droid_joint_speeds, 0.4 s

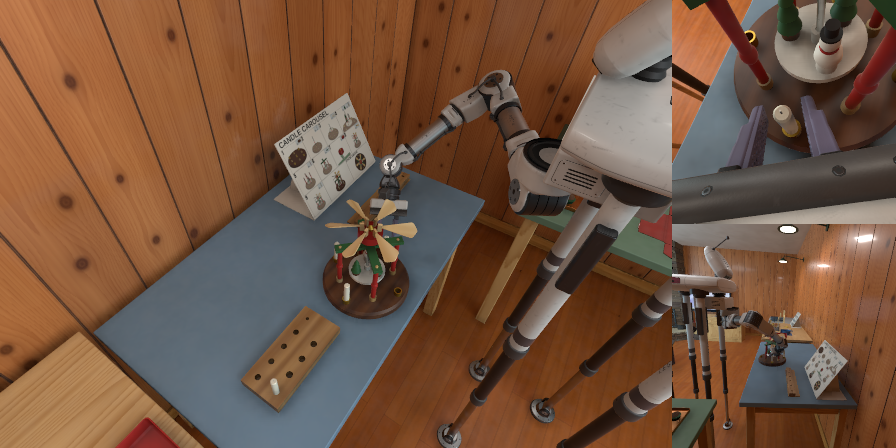R joints 57 104 -122 119 -33 48 79, 562 91 100, -36 62 -69, 86 50 0, 34. Torso joints 670. Base. Camera 228 832 990, 40 -57 -72, -81 -58 0

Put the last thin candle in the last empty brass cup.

[0.01, 0.17, 0.29, -0.29, 0.25, 0.43, -0.01, 0.69, 0.000, 0.000, 0.000, 0.000]
